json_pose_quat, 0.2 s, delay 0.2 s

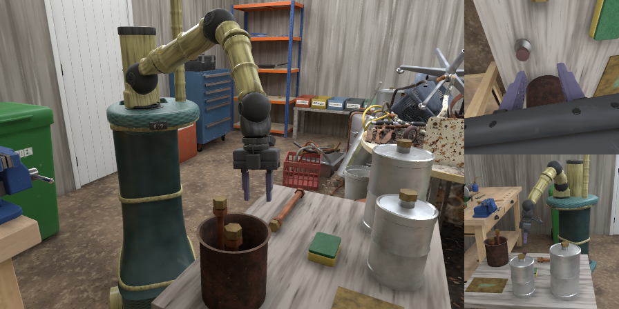R 612 250 146, 18 -1 -98, 55 83 9, 46. Camera 1297 -24 500, -91 27 -31, 29 96 0
{"arm": {"position": [0.612, 0.250, 0.146], "rotation": [0.086, 0.293, 0.952, 0.023], "gripper": 0.046}}

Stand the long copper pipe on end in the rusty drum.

{"arm": {"position": [0.587, 0.284, 0.123], "rotation": [-0.061, 0.331, 0.940, 0.058]}}
